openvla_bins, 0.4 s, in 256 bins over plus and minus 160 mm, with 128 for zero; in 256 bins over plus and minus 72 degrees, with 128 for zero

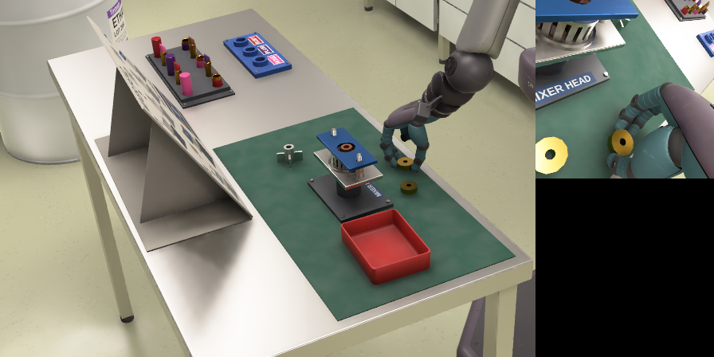R 251 -30 1622, 10 83 55, -77 -28 57, 25, tips 15 27 125, 24 67 125, 6 67 125, -10 43 56, -22 41 51. Base. Camera 903, -10 -83 -55

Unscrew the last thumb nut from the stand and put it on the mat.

128 128 128 128 128 128 170 128 110 128 128 145 128 128 144 128 128 128 131 128 126 132 128 128 128
